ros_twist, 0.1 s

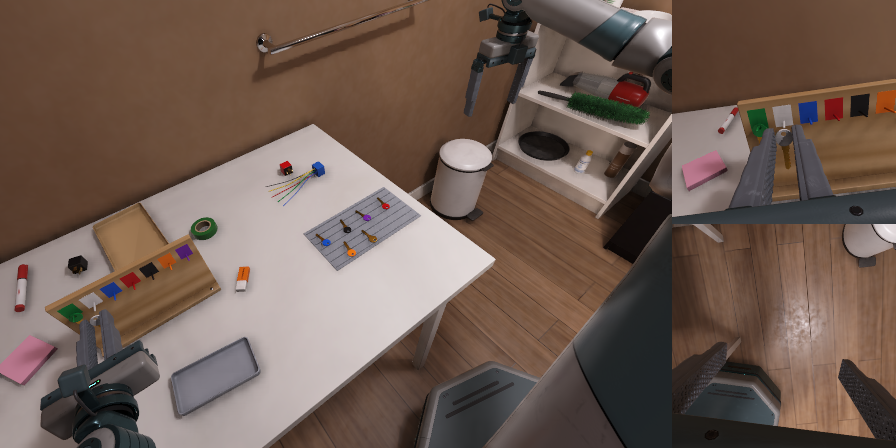R 689 -209 163, 0 0 -100, 0 -100 0, 128. L 443 764 144, 94 25 -22, 26 -97 0, 19. Base. Camera 46 458 655, 64 -20 -74, -37 -93 -6

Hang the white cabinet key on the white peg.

right_twist: {linear: {x: 0.000, y: 0.000, z: 0.000}, angular: {x: 0.00, y: 0.00, z: 0.00}}
right_gripper: {position: 0.128}
left_twist: {linear: {x: 0.024, y: 0.001, z: -0.009}, angular: {x: 0.00, y: 0.00, z: 0.00}}
left_gripper: {position: 0.012}
cmd_vel: {linear: {x: 0.000, y: 0.000}, angular: {z: 0.00}}
